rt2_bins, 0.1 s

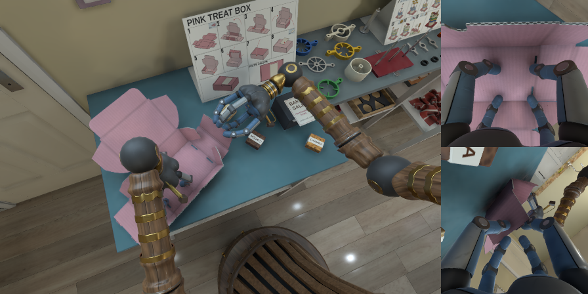R 617 -203 107, 16 96 -24, 3 23 97, 34, tips 0 -26 178, 29 2 179, 0 28 178, -27 3 178. L 626 54 20, 1 0 -100, -74 67 0, 92, tips 0 56 179, 54 2 178, -1 -56 178, -57 0 179. Base. Camera 388 53 763, 26 -28 -93, -71 -71 2

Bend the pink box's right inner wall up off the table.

0 128 128 128 128 128 128 207 128 128 128 127 127 128 128 128 128 128 128 128 128 128 128 128 128 128 137 128 128 128 128 128 128 128 128 128 128 128 128 128 128 128
